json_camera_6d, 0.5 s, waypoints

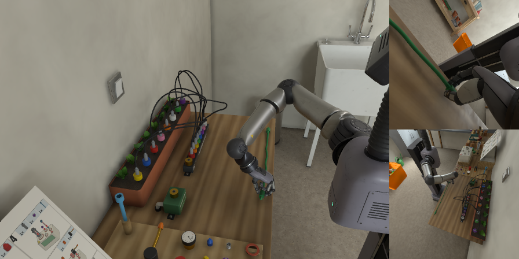R 240 221 1048, 2 88 48, 97 11 -23, 11, tips 13 27 104, 20 49 105, 6 52 105, -8 34 49. Base. Camera 808, -5 -83 -56
{"arm": {"position": [0.240, 0.221, 1.048], "rotation": [0.249, -0.470, 0.847, 0.968, 0.106, -0.226], "gripper": 0.011, "thumb": [0.013, 0.027, 0.104], "index": [0.020, 0.049, 0.105], "middle": [0.006, 0.052, 0.105], "ring": [-0.008, 0.034, 0.049]}, "base": [0.000, 0.000, 0.000]}

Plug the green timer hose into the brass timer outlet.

{"arm": {"position": [0.172, 0.165, 1.014], "rotation": [0.284, -0.699, 0.657, 0.921, 0.389, 0.015], "gripper": 0.000, "thumb": [0.015, 0.052, 0.094], "index": [0.018, 0.036, 0.100], "middle": [0.005, 0.039, 0.100], "ring": [-0.008, 0.034, 0.048]}, "base": [0.000, 0.000, 0.000]}
